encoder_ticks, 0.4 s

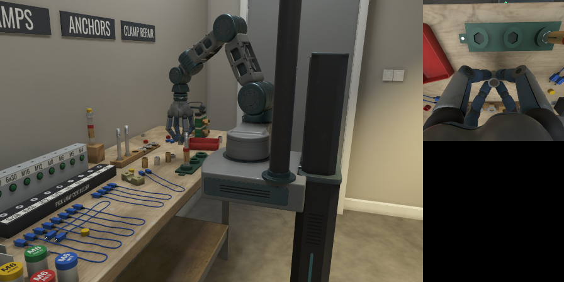R joints 89 -72 20 114 0 45 -61, 405 -267 95, 1 0 -100, 72 70 0, 18, tips 0 -19 157, 20 0 157, 0 18 157, -18 0 157. Torso joints 585. Base. Camera -146 1024 452, 29 -92 -26, -95 -31 1
3060,1223,2275,3348,2049,2563,1357,18,0,-19,157,20,0,157,0,18,157,-18,0,157,585,0,0,2048

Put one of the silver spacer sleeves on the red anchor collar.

3055,1125,2083,3444,2047,2664,1462,4,0,-11,153,8,0,151,0,5,152,-6,0,151,585,0,0,2048
